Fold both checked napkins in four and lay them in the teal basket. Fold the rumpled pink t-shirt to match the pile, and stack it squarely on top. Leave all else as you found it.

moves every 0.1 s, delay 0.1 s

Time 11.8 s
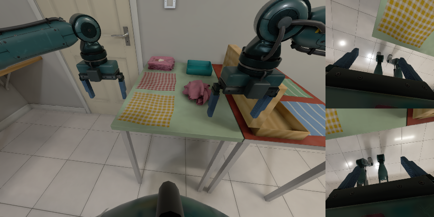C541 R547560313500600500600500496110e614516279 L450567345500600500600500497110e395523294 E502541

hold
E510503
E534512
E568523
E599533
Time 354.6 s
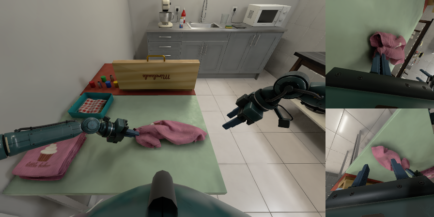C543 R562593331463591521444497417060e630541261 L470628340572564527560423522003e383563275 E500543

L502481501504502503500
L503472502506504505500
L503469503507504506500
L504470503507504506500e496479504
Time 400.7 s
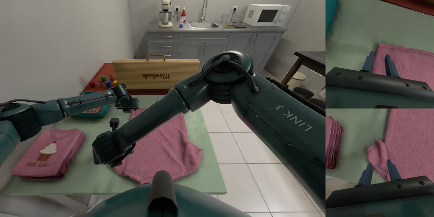C543 R454616309475588540590506542039e532532306 L456625381500587550600500501029e408558299 E500543

R486508499503491497500e493514497
Re497505499
hold
hold
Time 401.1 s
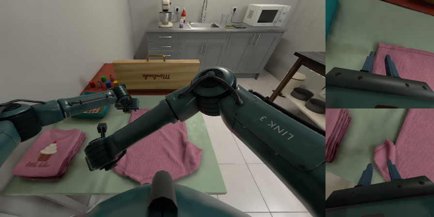C543 R447620308474588540583500555039e527538305 L456625381500587550600500501029e408558299 E500543

hold
hold
R499505501e501508500 L500504501
R497511502e502515500 L500507503
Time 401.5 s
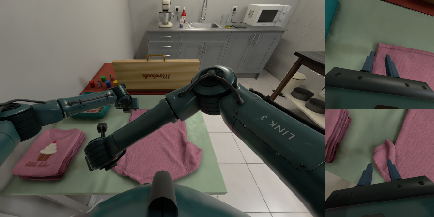C543 R447620308474588541584500555039e527538305 L456625382500587550600500501029e408558299 E500543

R497513502e500518499 L500509503
R497513502e501516499 L501508503
R496513501e500517498 L500508503
R496513501e498517497 L501508504
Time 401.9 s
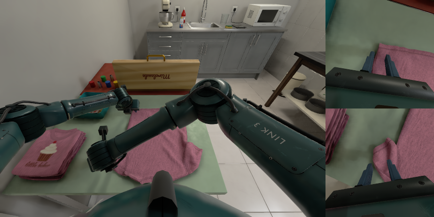C543 R446625309473588540584500555039e528545305 L456629383500587550600500501029e410560299 E500543

R497513502e500517497 L500508504
R497513502e500516497 L500508503
R497513502e501515497 L500508503
R497512501e499516496 L501508503
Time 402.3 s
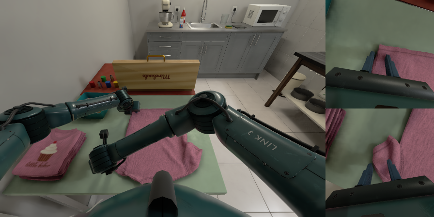C543 R444631310473587540583500555039e527552304 L456632384500587550600500501029e412561300 E500543

R498507500
hold
hold
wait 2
R501500501500500500495 L500502500499500501495
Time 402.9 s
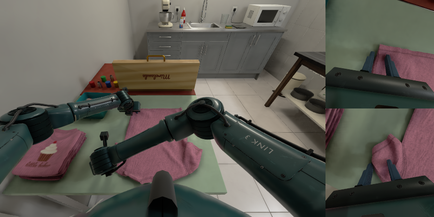C543 R444633310473587541583500555039e527557303 L457633385500586550600499501029e413562300 E500543

Re504506500 L501502500
R502501502500500500495
R502501501500500500495 L501502500500500500495
R501500501500499500495 L502502500
